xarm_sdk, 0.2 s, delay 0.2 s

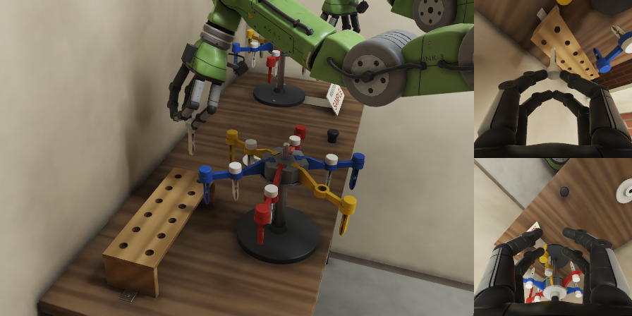R 388 -456 234, 0 0 -100, 67 75 0, 29, tips 18 -23 146, 18 23 146, -18 23 146, -18 -23 147. L 606 54 227, 30 30 -91, -73 69 -1, 17, tips 18 17 146, 18 -16 146, -18 -7 142, -18 6 142. Base. Camera 273 814 647, 24 -82 -52, -95 -30 3
right.set_servo_cartesian([387.5, -455.6, 234.0, 180.0, -0.3, 138.2])
right.set_gripper_position(198)
right.move_thumb(18.3, -22.6, 146.3)
right.move_index(18.4, 22.8, 146.2)
right.move_middle(-18.4, 22.8, 146.4)
right.move_ring(-18.4, -23.0, 146.6)
left.set_servo_cartesian([606.1, 53.7, 227.3, -179.3, 24.8, -133.2])
left.set_gripper_position(115)
left.move_thumb(18.3, 17.2, 145.9)
left.move_index(18.4, -15.9, 145.5)
left.move_middle(-18.4, -6.6, 142.3)
left.move_ring(-18.4, 6.2, 142.4)
base.move(0.0, 0.0, 0.0)

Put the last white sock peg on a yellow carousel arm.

right.set_servo_cartesian([386.3, -455.0, 234.8, 180.0, -0.1, 138.2])
right.move_thumb(18.3, -22.9, 146.2)
right.move_index(18.4, 23.2, 146.2)
right.move_middle(-18.4, 22.4, 146.4)
right.move_ring(-18.4, -23.1, 146.5)
left.set_servo_cartesian([508.4, 69.9, 283.3, -180.1, 25.2, -171.0])
left.set_gripper_position(16)
left.move_thumb(18.3, 4.9, 140.9)
left.move_index(18.4, 2.1, 138.5)
left.move_middle(-18.4, 0.4, 139.5)
left.move_ring(-18.4, -2.0, 139.0)
base.move(0.1, -0.1, 0.0)
